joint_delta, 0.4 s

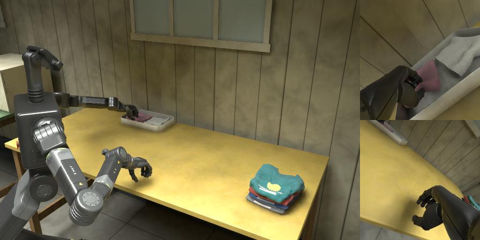R joints 19 63 -36 137 32 -58 38, 380 -192 48, 16 8 -98, 89 42 17, 30, tips 15 24 125, 21 69 126, 4 69 125, -12 70 121, -27 72 109. L joints 51 63 -59 77 25 -42 64, 600 531 26, 28 14 -95, -85 -43 -31, 4, tips 17 -43 120, 22 -62 124, 4 -62 124, -13 -61 122, -27 -63 109. Torso joints 266. Base. Camera -31 -1491 905, 40 83 -39, 90 -44 -2

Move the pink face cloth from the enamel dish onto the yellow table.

R500500500500500500500499t500501499i500500500m500500500r500500500l500499500 L488498508501462510528496t503473485i498522492m500511497r500505500l500505500 B500500500
